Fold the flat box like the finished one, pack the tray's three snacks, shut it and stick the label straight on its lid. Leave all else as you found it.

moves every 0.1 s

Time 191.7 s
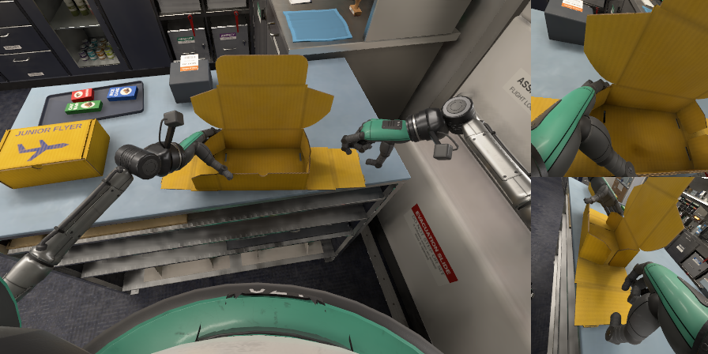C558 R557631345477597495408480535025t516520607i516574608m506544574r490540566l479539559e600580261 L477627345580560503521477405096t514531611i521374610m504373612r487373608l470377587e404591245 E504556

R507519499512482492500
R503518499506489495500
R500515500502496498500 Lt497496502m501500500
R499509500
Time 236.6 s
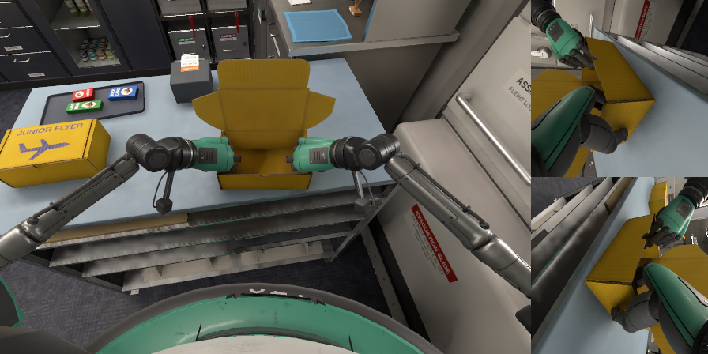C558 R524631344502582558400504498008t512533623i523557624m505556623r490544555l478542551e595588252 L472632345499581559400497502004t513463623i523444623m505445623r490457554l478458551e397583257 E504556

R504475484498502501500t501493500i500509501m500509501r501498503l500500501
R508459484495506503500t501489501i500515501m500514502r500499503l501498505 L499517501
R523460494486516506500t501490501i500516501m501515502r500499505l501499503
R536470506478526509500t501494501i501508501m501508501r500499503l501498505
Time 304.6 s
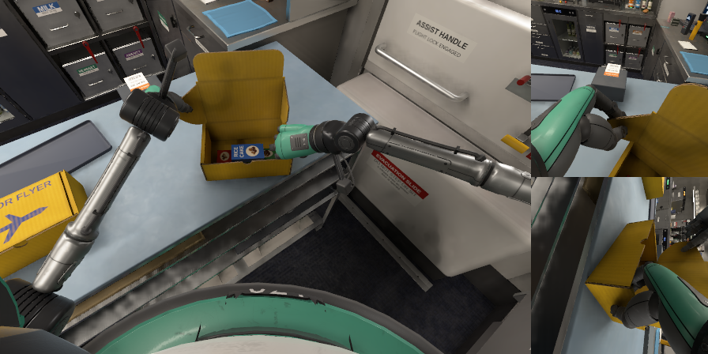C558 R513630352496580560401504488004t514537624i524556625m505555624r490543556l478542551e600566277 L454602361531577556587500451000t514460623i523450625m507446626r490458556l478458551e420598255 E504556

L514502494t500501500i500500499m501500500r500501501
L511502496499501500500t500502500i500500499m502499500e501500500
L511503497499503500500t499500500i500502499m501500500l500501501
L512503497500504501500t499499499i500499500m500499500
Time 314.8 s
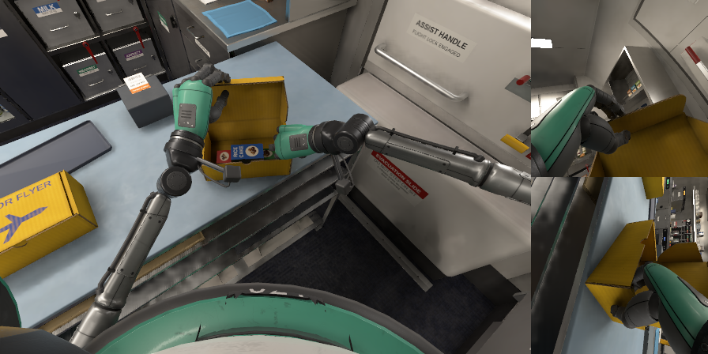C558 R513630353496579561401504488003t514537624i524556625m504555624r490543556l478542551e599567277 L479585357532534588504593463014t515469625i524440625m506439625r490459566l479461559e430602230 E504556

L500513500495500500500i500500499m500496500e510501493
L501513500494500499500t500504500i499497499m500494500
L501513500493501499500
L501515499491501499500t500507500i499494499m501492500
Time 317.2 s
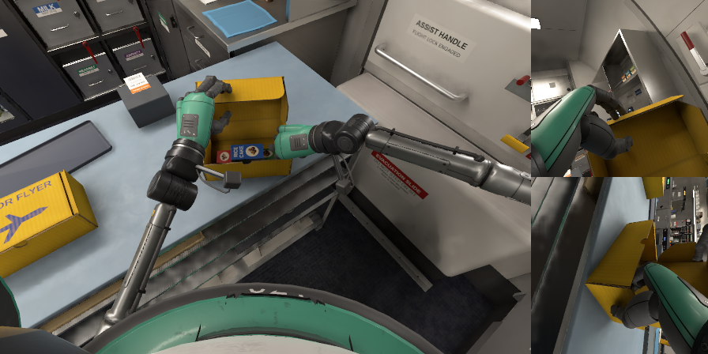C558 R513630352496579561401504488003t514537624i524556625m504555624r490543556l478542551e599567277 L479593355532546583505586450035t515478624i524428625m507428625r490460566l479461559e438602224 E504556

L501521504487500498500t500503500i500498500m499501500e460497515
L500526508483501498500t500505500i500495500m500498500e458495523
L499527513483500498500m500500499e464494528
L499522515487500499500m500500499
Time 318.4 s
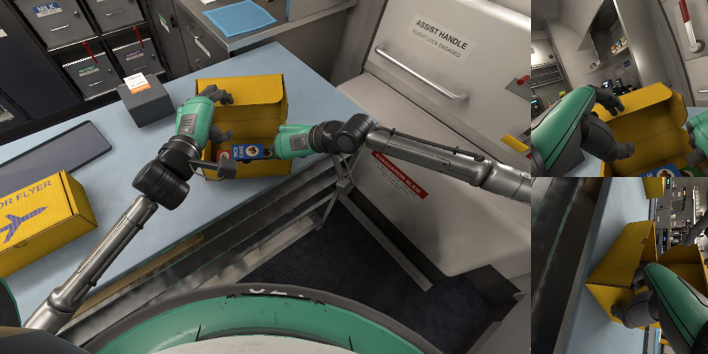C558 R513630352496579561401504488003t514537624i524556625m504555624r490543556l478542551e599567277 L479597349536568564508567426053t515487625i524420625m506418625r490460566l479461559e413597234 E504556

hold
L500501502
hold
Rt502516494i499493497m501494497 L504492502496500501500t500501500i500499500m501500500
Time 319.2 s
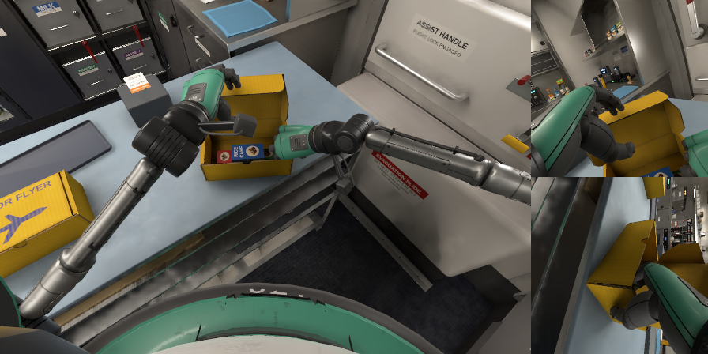C558 R513631352496580560401504488008t513534624i524557625m505557624r490543556l478542551e600567276 L485586351528582550508550414054t514488625i524419625m507418625r490460566l479461559e418597253 E504556

R502490493t501498500i500503500m500503500 L532465542471496508500
R503474487t501491499i500510500m500509500r500500503l501498502 L529474544474497506500e551463583
R505459480t501486500i500516500m501514501r500499504l501498503 L520485538481499503500e524459560
R517459480t501487500m501513501r500498507l500498506 L509495528489499500500e504469536
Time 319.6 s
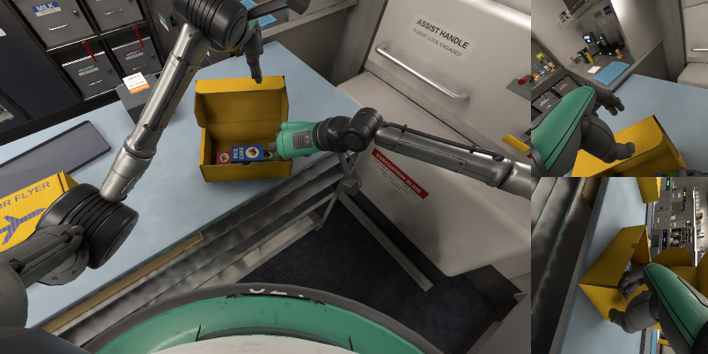C558 R514622347497580560401505488024t514527624i524567625m504565624r490542558l479540553e604563273 L496576366519596519508518402054t514488625i524419625m507418625r490460566l479461559e437585286 E504556

R539474488i500508500 L501500514
R551489501496503502500m501504500r500501504l500500502 L498500505499499499500
R544497511490509507500r500500502l501500502
R528501518483515511500m501501500r500500502 L500500501
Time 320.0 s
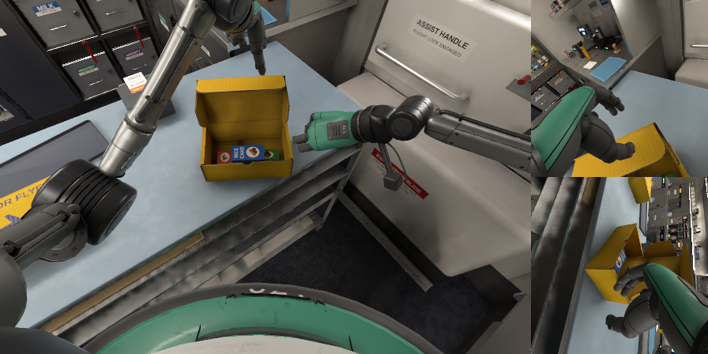C558 R530615346497583556400501493040t515519624i524575625m506574625r490542564l478539557e614556266 L497575370520597515509514401054t514488625i524419625m507418625r490460566l479461559e437581291 E504556

R514503522479519514500
R505504524477521515500l500500502
R502504523477521515500r500499501l500500501
R501504523478521515500e486505516
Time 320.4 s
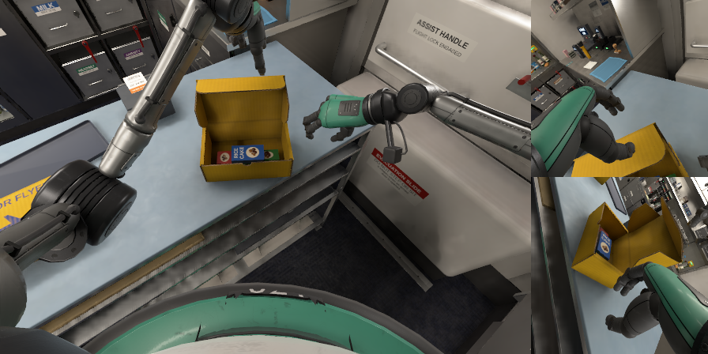C558 R534617354490595529404483523041t515519624i524575625m506574625r490541565l478539559e610558270 L497576370520597515510514401054t514488625i524419625m507418625r490460566l479461559e437581291 E504556

R502504523478521515500
R501505524478522515500
R500507525478521515500
R494513528480519514500
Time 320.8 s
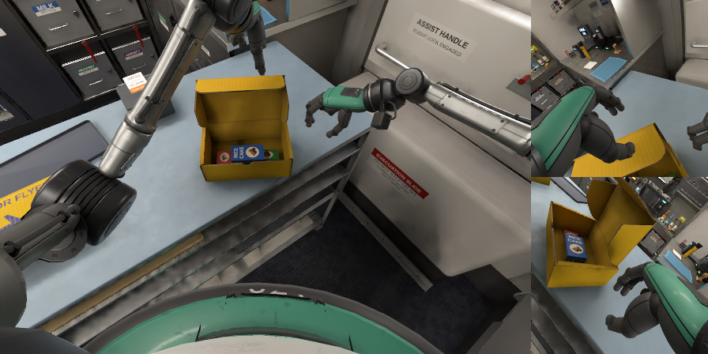C558 R534619363475597503421477556041t515519624i524575625m506574625r490540566l478539559e603561276 L497576370520597516510514401054t514488625i524419625m507418625r490460566l479461559e437581291 E504556

R486520533485515511500
R479524534491510506500
R478523530496504502500
R483517521
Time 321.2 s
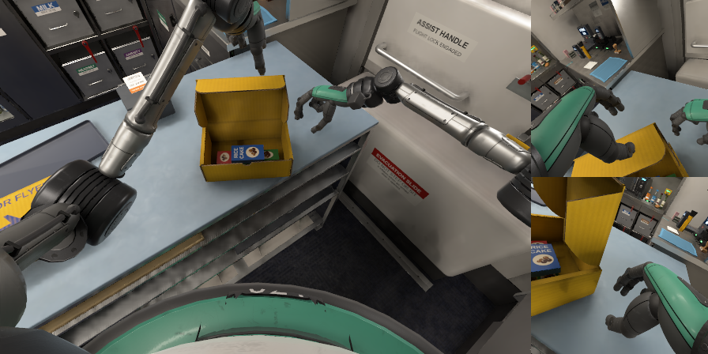C558 R527627375464593492433480571041t515519624i524575625m506574625r490540566l478539559e585566287 L497576370520597516510514401054t514488625i524419625m507418625r490460566l479461559e437581291 E504556

R491509510
hold
hold
hold
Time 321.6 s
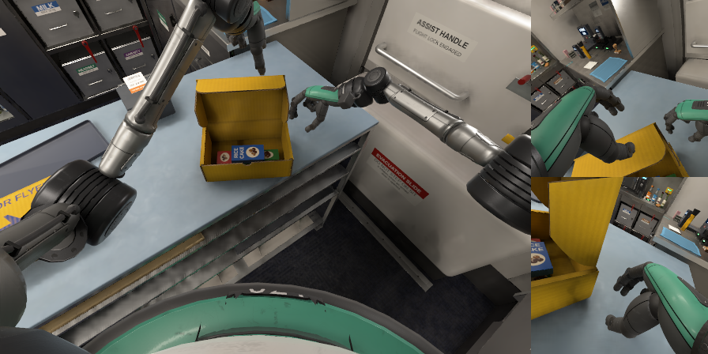C558 R524630378464593493432480571041t515519624i524575625m506574625r490540566l478539559e580566289 L497576370520597516510514401054t514488625i524419625m507418625r490460566l479461559e437581291 E504556

hold
hold
hold
L499499498
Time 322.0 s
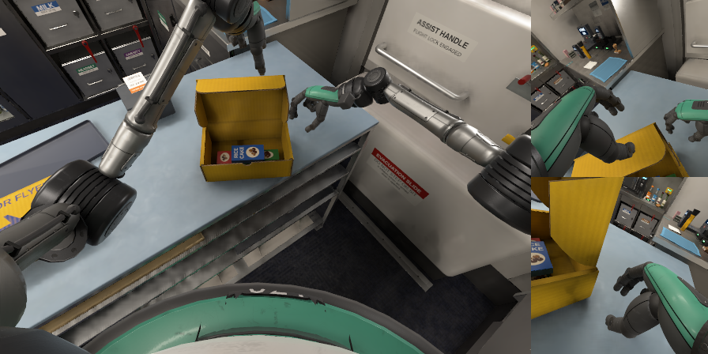C558 R524630378464593493432479571041t515519624i524575625m506574625r490540566l478539559e580566289 L497576370520597515510514401054t514488625i524419625m507418625r490460566l479461559e437581291 E504556

hold
L500499499
hold
hold
R494500498 L500505501497501500500e498497502
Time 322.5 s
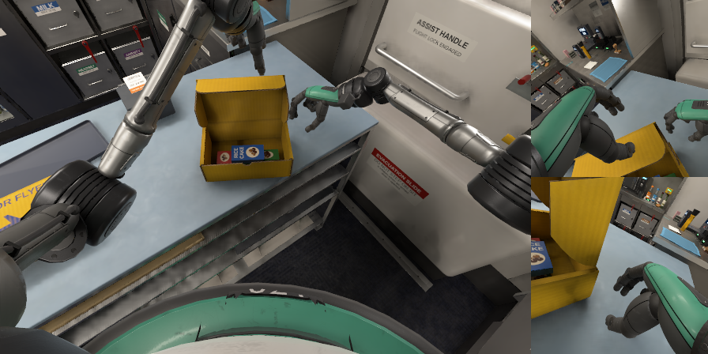C558 R524630378464593493432479571041t515519624i524575625m506574625r490540566l478539559e580566289 L497576369520597515510514401054t514488625i524419625m507418625r490460566l479461559e437581291 E504556

R487501495500501500500 L501511502494501500500e496495504
R479503492 L501519503491501500500e495493505
R476504490500502501500 L501523501490501499500e497496502
R477503487 L501521490493501499500
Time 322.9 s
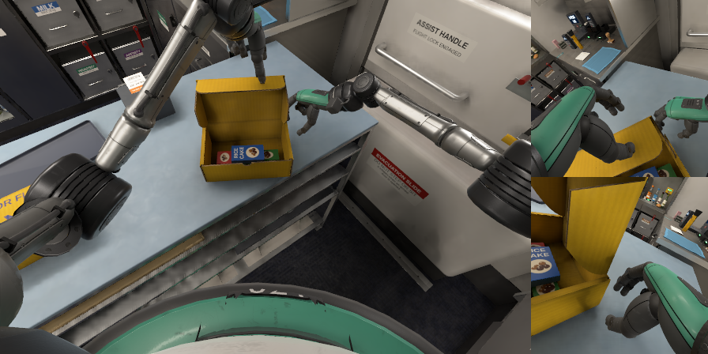C558 R517631375464593494434479572041t515519624i524575625m506574625r490540566l478539559e580568288 L497583370520598504508503400054t514488625i524419625m507418625r490460566l479461559e436579292 E504556

R484502486 L502518478
R492500488 L503518472498500500500
R498499491e509497498 L502519473496500500500
Re507497499 L502522476494500500500t501500500
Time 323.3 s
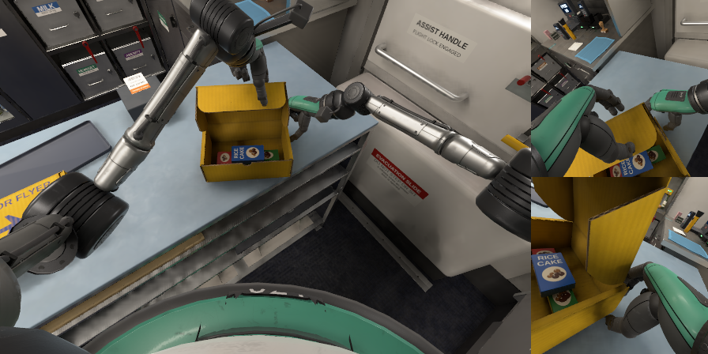C558 R513632371463593494434479572041t515519624i524575625m506574625r490540566l478539559e584568286 L498590360521598500508498400054t515488624i524419625m507418625r490460566l479461559e433584287 E504556

R500500499 L502524478495500500500t501501500i500499500
L502524481498500500500
L501523483503500500500i500501500m499501500
L501522486508500501500t500498500i500501500m499500500
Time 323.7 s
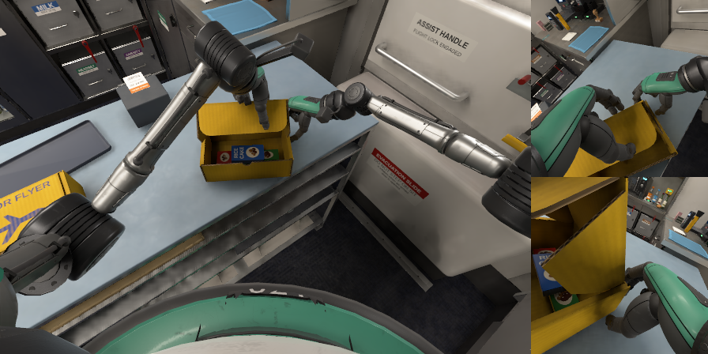C558 R513631370463593494434479572041t515519624i524575625m506574625r490540566l478539559e584568286 L499598352521598498508496400057t516489624i524418625m507418625r490460565l479461559e431589280 E504556

L500522489513500501500t500492500i500504500m500503500r500499500l500500499
L500519492518500501500r500499499l500500498
L500518494522500501500t500491500
L500518494526500502500t500492499i500503500m500504500e479507470
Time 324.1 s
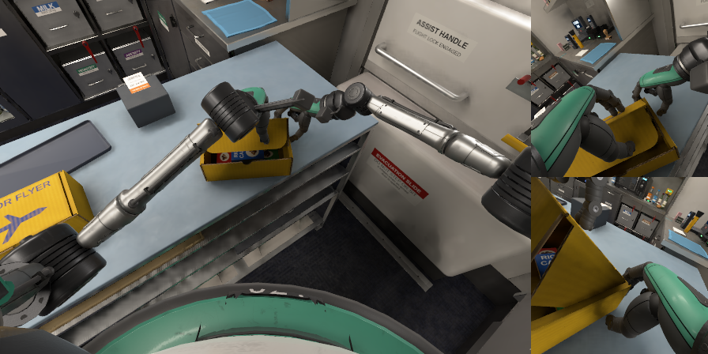C558 R513631370463593494434479572041t515519624i524575625m506574625r490540566l478539559e584568286 L499605349519596521508519402050t516486625i524421625m507420625r490460563l479461558e424593270 E504556

Ri500499500 L500519493527500502500e481506470
Ri500498500 L501520492523500501500t500498500i500499500m500499500e486505472
L501518492516500500500t500506500i500493500m500493500r500500502l500500501
Ri500497500 L501512493502500499500t500511500i500489500m500490500l500500502
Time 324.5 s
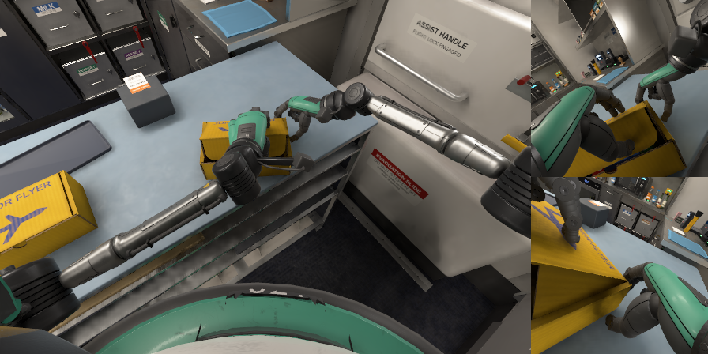C558 R513631371463593494434479572042t515519624i523576625m506574625r490540566l478539559e584568287 L499612346517586549507548413049t515485625i524421625m507420625r490459563l479461558e419596260 E504556

Ri500496500 L501506495488500499500t500511500m500492500r500500502
L501502497482500499500m500495500r499500503
L501501496481501499500t500503500r499500503
L501501496482501498500r499500503
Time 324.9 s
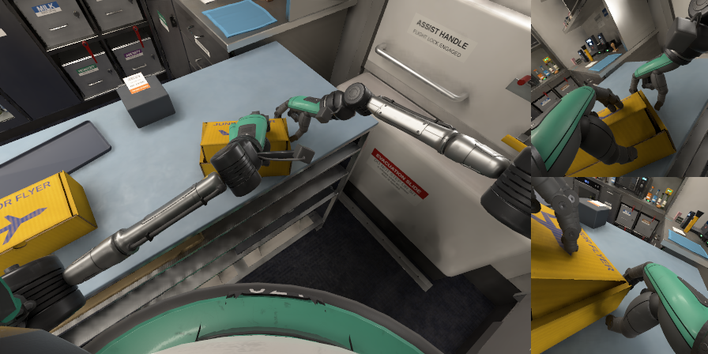C558 R513631370463593494434479572041t515519624i523575625m506574625r490540566l478539559e584568286 L499614343518593531507530405069t515495625i524412625m507410625r490460566l479461559e421596261 E504556

L500502496482500498500r500500501
Ri501498500 L500505496478500498500t500499500m500503501e510498516
L500507497475500498500e513497519
Ri500501500 L501509498481500499500m499505500
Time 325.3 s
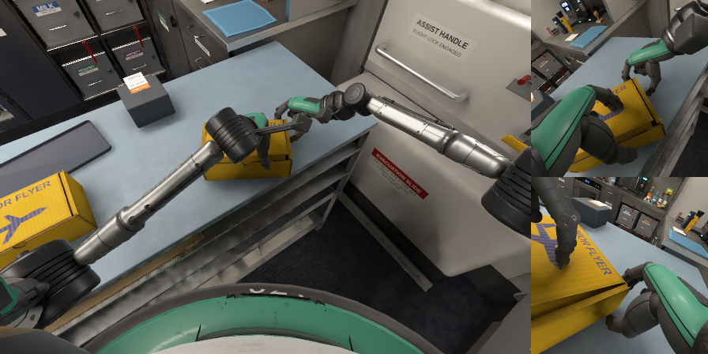C558 R513631370463593494434479572040t515519624i524572625m506574625r490540566l478539559e584568286 L499615341520598507508506400070t515495625i524412625m507409625r490460567l478461559e425595267 E504556

L501509499489500499500
Lm499504500
Ri500501500 L500503499
hold
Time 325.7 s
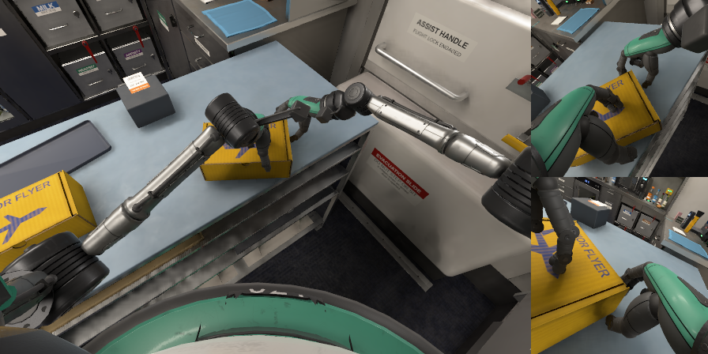C558 R513631370463593494434479572040t515519624i524574625m506574625r490540566l478539559e584568286 L499617341521598494508492401068t515495625i524412625m506411625r490460567l478461559e426594269 E504556

hold
R504498504 L500497499
R510494508500500499500 L497489499499501501500m500502501
R518484509 L484479500501503503500t500495500i500503500m500502500r500500499
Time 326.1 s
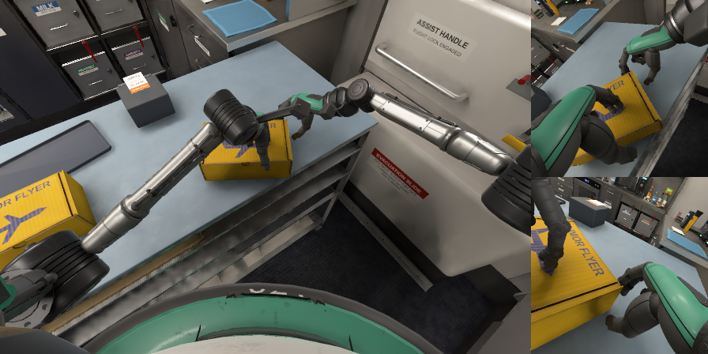C558 R515630372464593494434479572041t515519624i524574625m506574625r490540566l478539559e584567287 L498615340520598493507492401067t515494625i524412625m506414626r490460567l478461559e426594269 E504556

R525473506 L468474501503505505500t500498500i500502500
R531461499 L457473502504506507500t500497500i500502500m500502499
R533453491500500499500 L453475501503507509500i500501500m500501500
R531451481501498496500e541472484 L452476501503508509500t500496500i500502500m500502500
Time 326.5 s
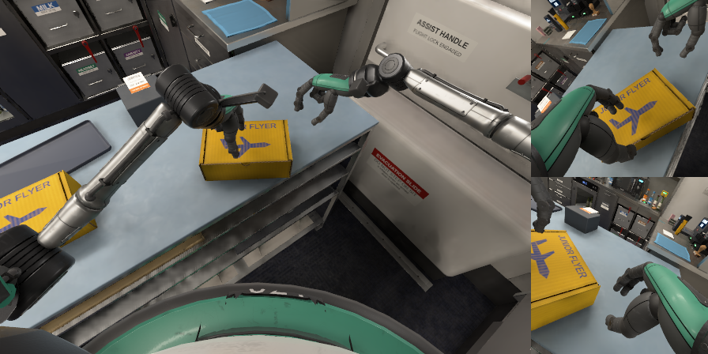C558 R528614371465594494434480572041t515519624i524574625m506574625r490540566l478539559e595561284 L481604341509599496499496400061t515491625i524415625m506415625r490460566l478461559e416590270 E504556

R525453473502495491500 L454477502504508509500t499500500i500501500m500500501
R514461461504492483500 L462481502503506507500i500501500
R505470454505489477500 L471486501502504506500t500501500
R501479458505490479500 L484492500
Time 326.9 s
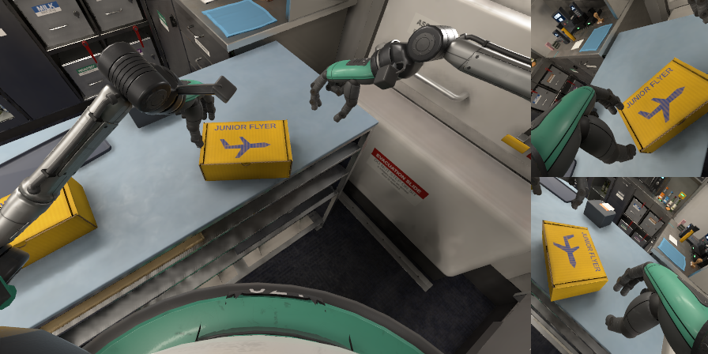C558 R534600355489599498423493563041t515519624i524574625m506574625r490540566l478539559e609548277 L466597342500600500491500400060t515491625i524416625m506415626r490460566l478461559e404584268 E504556

R500485469504492484500 L494497500500501501500
R500493483502495491500 L500500500m500501499
hold
R500500499
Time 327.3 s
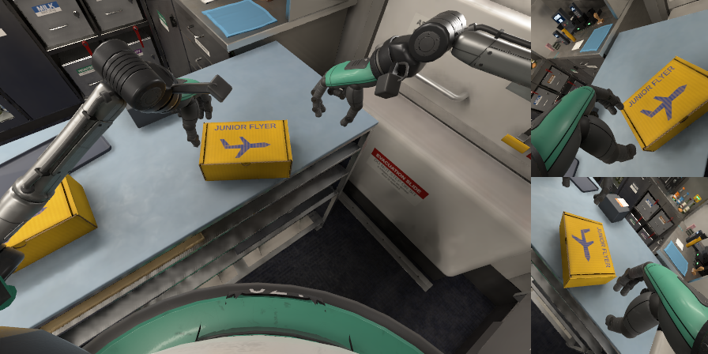C558 R535597349500600501419500559041t515519624i524574625m506574625r490540566l478539559e612544274 L466597342500600500490500400060t515491625i524416625m506416625r490460566l478461559e403583268 E504556

hold
hold
R500500500
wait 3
L501499499t500501500i500499500
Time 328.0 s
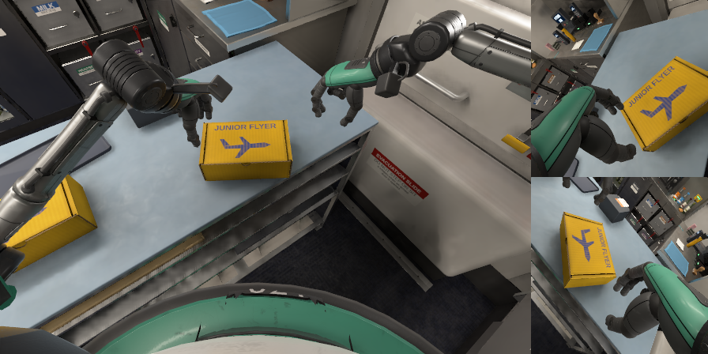C558 R535597349500600500419500558041t515519624i524574625m506574625r490540566l478539559e612544275 L466597342500600500490500400060t515491625i524416625m506416625r490460566l478461559e403583268 E504556

Lt500505501i498494501m499510497
Lt500513500i495486500m499532479
Lt500518499i494485500m500538461
Lt500516498i494485498m501527456
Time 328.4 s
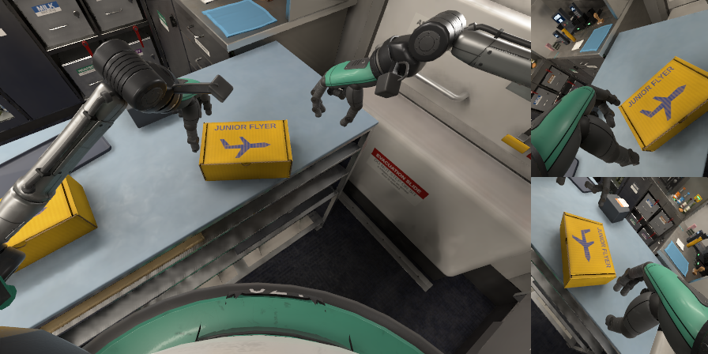C558 R535597349500600500419500558041t515519624i524574625m506574625r490540566l478539559e612544275 L466597342500600500490500400065t515506625i519400626m505452596r490460566l478461559e403583268 E504556

Lt500510498i496492498m501511470
hold
Lm500501496
Lm500500498
B502498497
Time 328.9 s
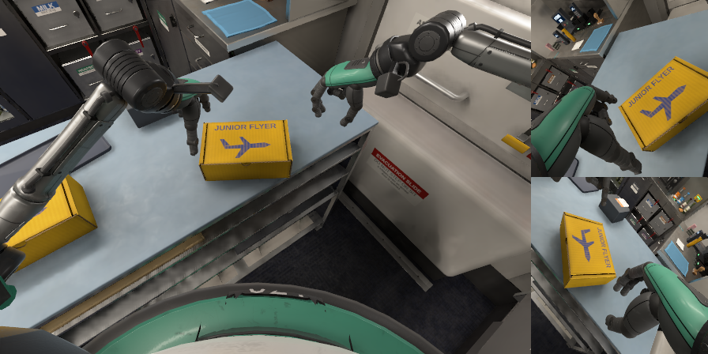C558 R535597349500600500419500558041t515519624i524574625m506574625r490540566l478539559e612544275 L466597342500600500490500400071t515512623i516395624m506457575r490460566l478461559e403583268 E504556

B509492488
B518483476
L503501503 B526474464
B531467456
